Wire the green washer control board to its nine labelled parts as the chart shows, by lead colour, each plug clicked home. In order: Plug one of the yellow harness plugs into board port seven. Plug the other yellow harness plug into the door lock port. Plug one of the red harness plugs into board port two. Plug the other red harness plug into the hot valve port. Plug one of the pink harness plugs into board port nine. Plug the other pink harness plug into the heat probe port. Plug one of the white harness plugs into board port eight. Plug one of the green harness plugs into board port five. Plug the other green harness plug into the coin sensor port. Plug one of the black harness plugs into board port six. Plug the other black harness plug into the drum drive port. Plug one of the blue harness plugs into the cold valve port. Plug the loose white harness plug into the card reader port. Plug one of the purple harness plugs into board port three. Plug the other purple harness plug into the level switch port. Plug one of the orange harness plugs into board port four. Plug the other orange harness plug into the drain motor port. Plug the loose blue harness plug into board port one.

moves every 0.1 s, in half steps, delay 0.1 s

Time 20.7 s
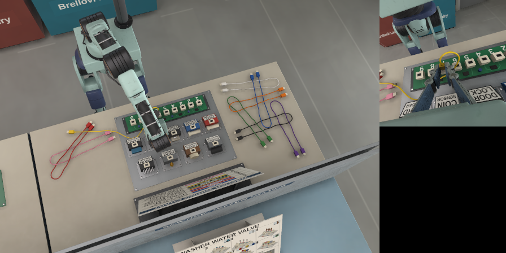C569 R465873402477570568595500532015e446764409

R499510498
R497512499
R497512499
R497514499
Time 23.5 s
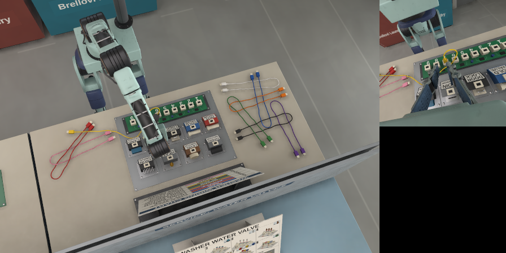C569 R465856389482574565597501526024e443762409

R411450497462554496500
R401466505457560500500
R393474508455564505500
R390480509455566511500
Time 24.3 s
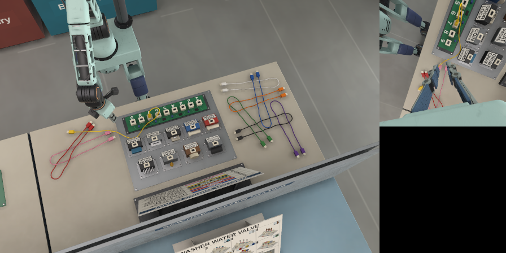C569 R421843390506600506579499438024e415721453

R406516503471560535500
R415520502478556537500
R421522497482552537500
R421530495488554539500
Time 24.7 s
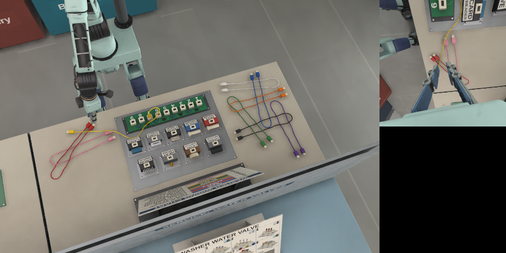C569 R401847391480597489545499411024e412718463

R418542494491556542500
R415556491494558545500
R418566489496556545500
R436570491500544537500
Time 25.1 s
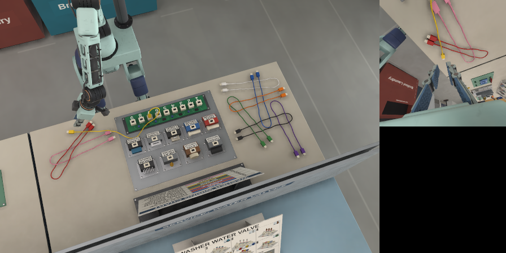C569 R384857390450586498504500400024e422724447

R454570492502530527500
R473564496501514514500
R484554498499506507500
R493538499
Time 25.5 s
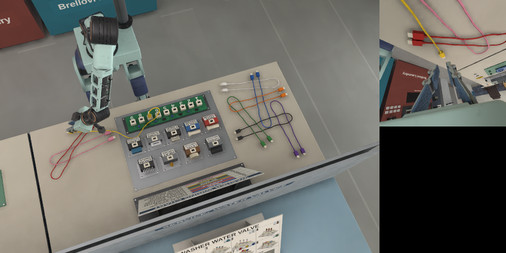C569 R375871389437577510484500401024e436740425

R499524496
R499510498500498500500
hold
hold
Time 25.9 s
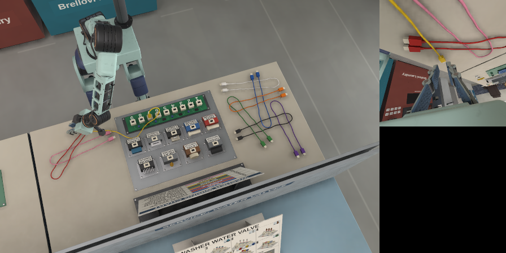C569 R374875388437577510483499401024e438745421

hold
R498504501500494500500
R496508501500486500500
R496510501502482499500
R494510500502482499500
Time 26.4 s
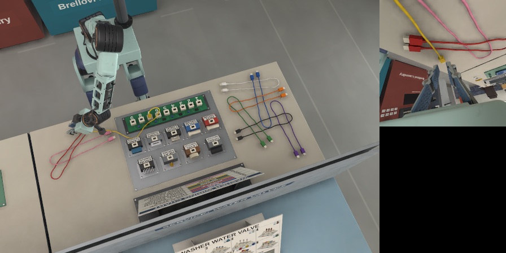C569 R374876388436577506489499401024e440745421

R494510500500482500500
R496510500498488501500
R500510500
R500512500501498502500
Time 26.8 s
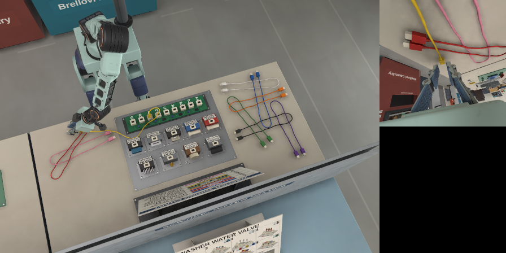C569 R373878388436577499500499400024e444747422

R500512500
R499510498500500500500
R499510498
R500508500
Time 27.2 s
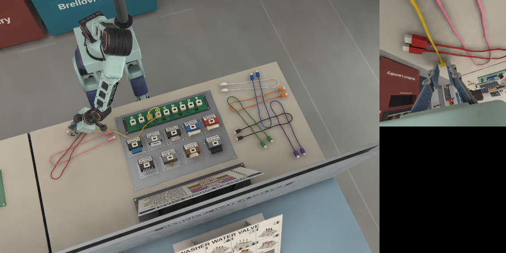C569 R373881388436576499501499400024e445750420

R501508502
R500506500
R500504500
R500500500
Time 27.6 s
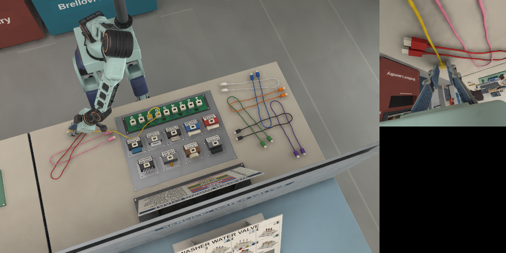C569 R373882388436576499501499400024e446751419

hold
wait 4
R503500501
R506500500500500500476
R506500500
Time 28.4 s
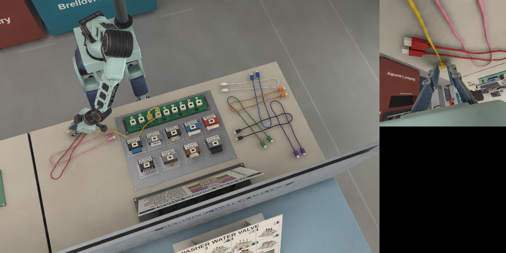C569 R373882388436577499501500400024e446751419

hold
hold
hold
hold
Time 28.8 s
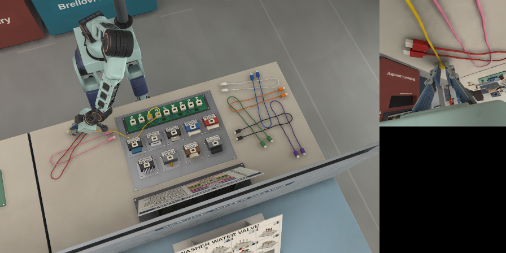C569 R374882388436577499501499400015e446751420

R500496500
R502476499
R504452499
R511422496501496497500
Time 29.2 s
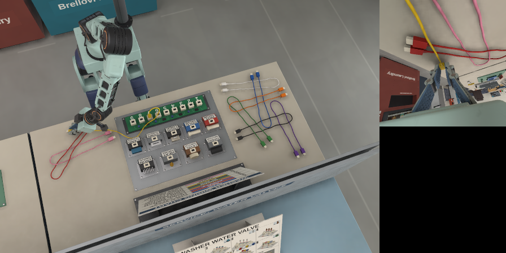C569 R374879388436577499501499400015e446749421

R519400493500488496500
R530388490501472491500
R542384486503452486500
R553392481508434482500
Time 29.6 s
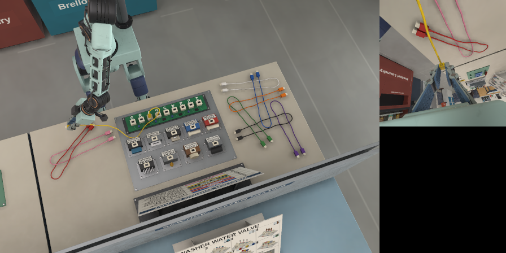C569 R379857386441580489517499401015e435731439

R559406476511424478500
R559424476512424480500
R555438476512430482500
R553450477514436486500
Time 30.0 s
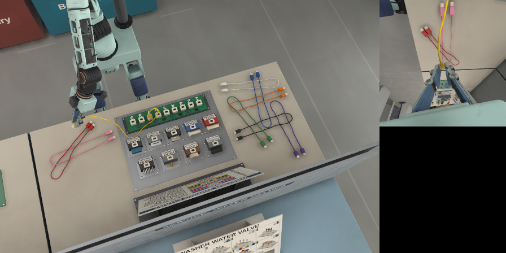C569 R392838382465589470565500424015e412718467

R553458477515436488500
R553464477517436489500
R555466476520432490500
R561468476521426494500
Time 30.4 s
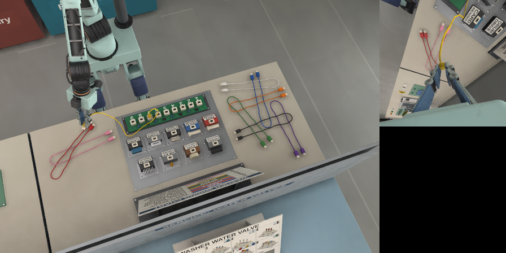C569 R403829378488595470593500462015e407717474

R568468475525420497500
R573472477526416500500
R577476476527412502500
R580480479526410507500
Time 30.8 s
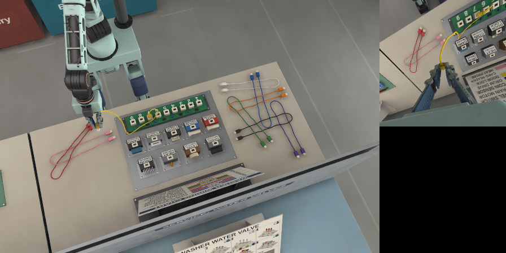C569 R418822373502599486598501521015e413718465

R580486483524410512500
R582492489522410517500
R581494492519410520500
R580498496513410523500
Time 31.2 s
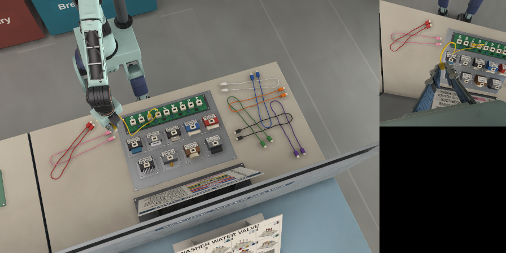C569 R435819370494600504563500578015e424723451

R578502501510410524500
R576506508506412526500
R576510513500412528500
R573514516496412527500
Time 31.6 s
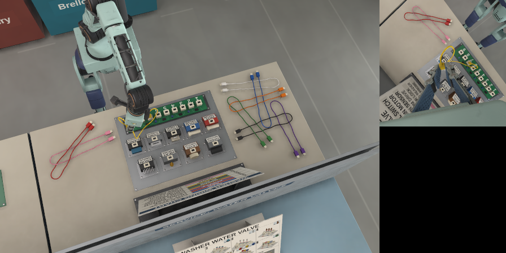C569 R452819370473596500500500600015e434727446

R571518521491412527500
R567524523488412524500
R565530528483412522500
R561534529479412517500
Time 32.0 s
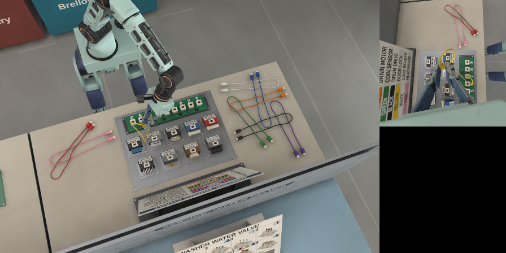C569 R468824375463588471438500578015e439726453

R558540531478412515500
R550546529477416511500
R545552527476420505500
R536550525479432502500
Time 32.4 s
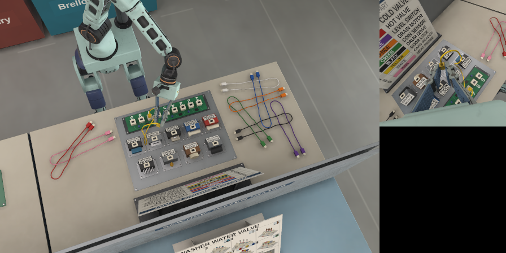C569 R480833381484576437403500525015e437723463

R528550521483444500500
R521546515487456499500e520506507
R516546513488462498500
R515552511490468497500
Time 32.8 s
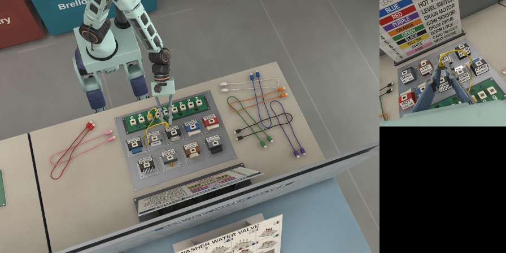C569 R486844386511568427401500485015e439723466

R516562509493476499500
R517564506497484499500
R513560506499492498500
R505546502
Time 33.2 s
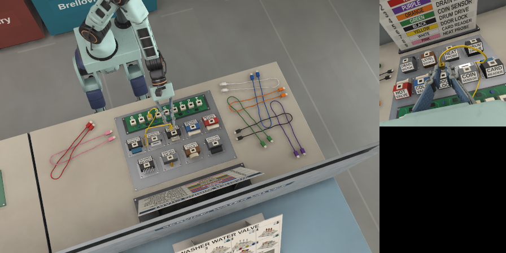C569 R489857388523565427405500469015e449729460

R503532501
R500516500
hold
hold
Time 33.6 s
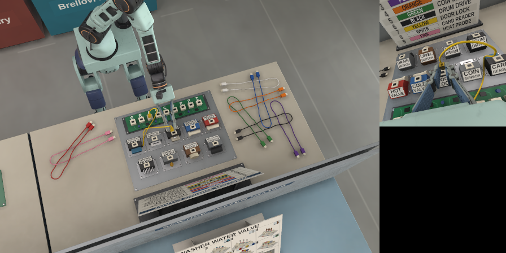C569 R490863388524564427405501469015e456734456

hold
R503502501
R505506502500498500500
R507508501
R507508501500498500500
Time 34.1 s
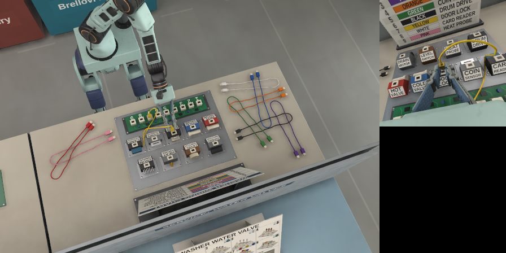C569 R491864389525564428405500468015e456734456

R505510502
R505510502500498500500
R504510500
R503510501
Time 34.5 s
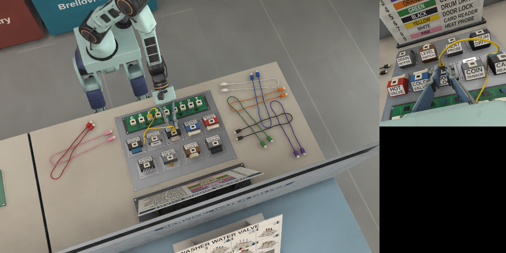C569 R492866389525564428406500467015e458736455

R501510502
R501510502
R500508500
R500506500
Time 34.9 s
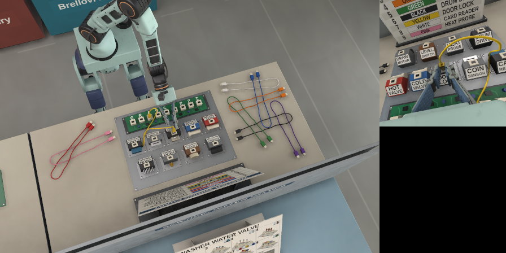C569 R492868389525564428406500467015e460737454

R498502501
R497502499
hold
R501502497
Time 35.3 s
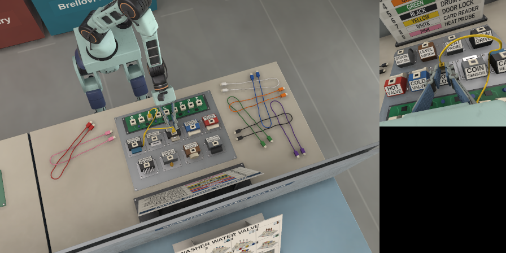C569 R492869389526565428406500467015e460738453

R503502497
R502504499
R501504502
R501504502
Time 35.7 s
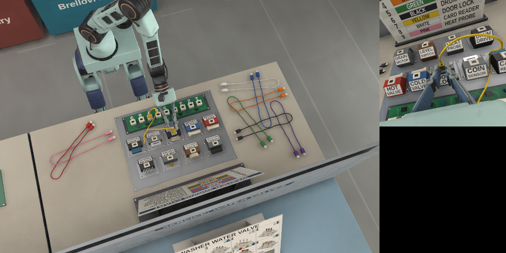C569 R492870389526564428406501467015e461738453

R498506501
R498508501
R498510501
R500512500
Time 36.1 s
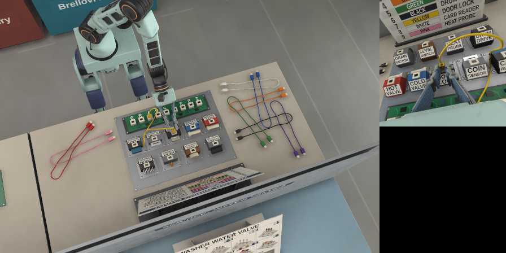C569 R492870389526564427406501467015e462739452

R500512500
R500512500
R500514500
R500518500
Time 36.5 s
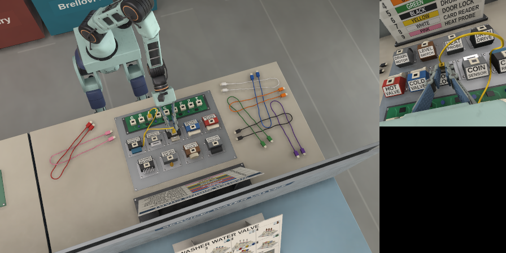C569 R492871389526563427406501467015e463740452

R500520500
R500522500
R498520501
R498522501
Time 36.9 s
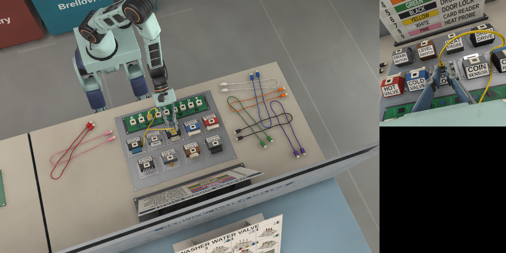C569 R492872389526563427406501467015e464741451

R500526500
R501502497500500500500
R500502500505500502500
hold
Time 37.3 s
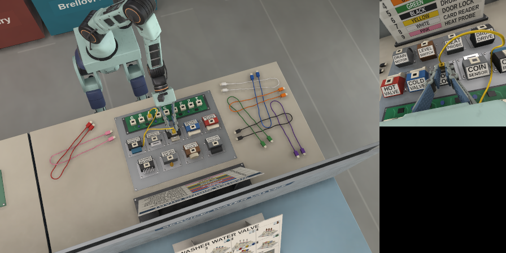C569 R492872389526562426406501467015e464742451

hold
hold
hold
R500504500501500502510
R499504503503500501509
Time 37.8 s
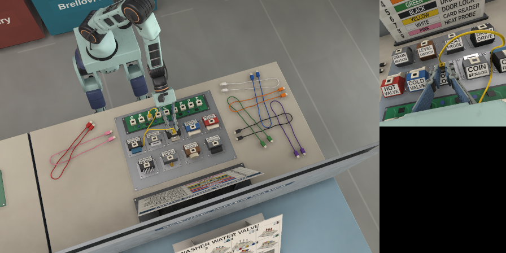C569 R492872389526564427406501467015e463741451

R498502501503500501500
hold
hold
R498486505
